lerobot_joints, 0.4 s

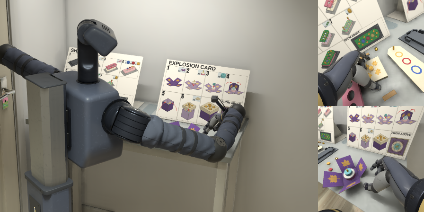R joints 64 21 -55 60 96 -64 -2, 638 -22 60, -37 49 -79, 80 60 0, 30, tips 15 15 125, 15 78 125, 6 43 74, -10 40 66, -21 39 60. L joints 51 109 -81 116 69 -21 53, 390 504 20, 11 -25 -96, -92 -39 0, 64, tips 15 7 124, 15 -100 125, 6 -43 74, -10 -40 66, -21 -39 60. Torso joints 652. Base. Camera -809 -1343 921, 62 70 -36, 76 -65 4
{"right_j1.pos": 63.9, "right_j2.pos": 21.0, "right_j3.pos": -55.0, "right_j4.pos": 60.4, "right_j5.pos": 95.8, "right_j6.pos": -63.7, "right_j7.pos": -1.6, "right_grip.pos": 32, "right_thumb_x.pos": 15.3, "right_thumb_y.pos": 15.3, "right_thumb_z.pos": 124.7, "right_index_x.pos": 15.2, "right_index_y.pos": 78.0, "right_index_z.pos": 125.4, "right_middle_x.pos": 6.3, "right_middle_y.pos": 43.5, "right_middle_z.pos": 74.2, "right_ring_x.pos": -9.7, "right_ring_y.pos": 40.0, "right_ring_z.pos": 66.4, "right_little_x.pos": -21.4, "right_little_y.pos": 38.8, "right_little_z.pos": 59.8, "left_j1.pos": 50.6, "left_j2.pos": 109.5, "left_j3.pos": -81.0, "left_j4.pos": 116.0, "left_j5.pos": 68.9, "left_j6.pos": -20.8, "left_j7.pos": 52.6, "left_grip.pos": 66, "left_thumb_x.pos": 15.2, "left_thumb_y.pos": 6.8, "left_thumb_z.pos": 124.1, "left_index_x.pos": 15.2, "left_index_y.pos": -100.3, "left_index_z.pos": 125.0, "left_middle_x.pos": 6.5, "left_middle_y.pos": -43.4, "left_middle_z.pos": 73.8, "left_ring_x.pos": -9.7, "left_ring_y.pos": -40.5, "left_ring_z.pos": 65.9, "left_little_x.pos": -21.4, "left_little_y.pos": -39.4, "left_little_z.pos": 60.0, "t1.pos": 652.3, "forward.pos": 0.0, "left.pos": 0.0, "turn_left.pos": 0.0}

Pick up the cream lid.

{"right_j1.pos": 63.9, "right_j2.pos": 21.0, "right_j3.pos": -55.0, "right_j4.pos": 60.3, "right_j5.pos": 95.8, "right_j6.pos": -63.7, "right_j7.pos": -1.6, "right_grip.pos": 32, "right_thumb_x.pos": 15.1, "right_thumb_y.pos": 15.5, "right_thumb_z.pos": 124.7, "right_index_x.pos": 15.2, "right_index_y.pos": 77.8, "right_index_z.pos": 125.4, "right_middle_x.pos": 6.3, "right_middle_y.pos": 43.7, "right_middle_z.pos": 74.7, "right_ring_x.pos": -9.7, "right_ring_y.pos": 40.0, "right_ring_z.pos": 66.5, "right_little_x.pos": -21.2, "right_little_y.pos": 38.9, "right_little_z.pos": 60.0, "left_j1.pos": 50.7, "left_j2.pos": 109.4, "left_j3.pos": -81.3, "left_j4.pos": 116.0, "left_j5.pos": 68.3, "left_j6.pos": -20.8, "left_j7.pos": 53.1, "left_grip.pos": 55, "left_thumb_x.pos": 15.2, "left_thumb_y.pos": -2.2, "left_thumb_z.pos": 124.1, "left_index_x.pos": 15.2, "left_index_y.pos": -90.3, "left_index_z.pos": 125.0, "left_middle_x.pos": 6.5, "left_middle_y.pos": -43.5, "left_middle_z.pos": 73.9, "left_ring_x.pos": -9.7, "left_ring_y.pos": -40.5, "left_ring_z.pos": 65.9, "left_little_x.pos": -21.2, "left_little_y.pos": -39.4, "left_little_z.pos": 60.1, "t1.pos": 652.3, "forward.pos": 0.0, "left.pos": 0.0, "turn_left.pos": 0.0}
